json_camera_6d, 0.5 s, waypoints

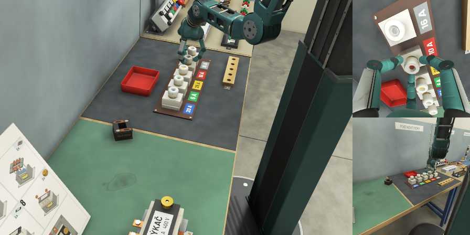R 47 -239 1386, -8 77 63, 42 60 -68, 42, tips 0 -29 153, 25 15 153, -26 15 153. Base. Camera 749, 8 -78 -62
{"arm": {"position": [0.047, -0.239, 1.386], "rotation": [0.905, -0.208, 0.372, 0.418, 0.600, -0.682], "gripper": 0.042, "thumb": [0.000, -0.029, 0.153], "index": [0.025, 0.015, 0.153], "middle": [-0.026, 0.015, 0.153]}, "base": [0.000, 0.000, 0.000]}

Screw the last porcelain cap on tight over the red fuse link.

{"arm": {"position": [0.048, -0.239, 1.386], "rotation": [0.953, -0.127, 0.276, 0.293, 0.620, -0.727], "gripper": 0.018, "thumb": [0.000, -0.020, 0.152], "index": [0.019, 0.011, 0.153], "middle": [-0.019, 0.011, 0.151]}, "base": [0.000, 0.000, 0.000]}
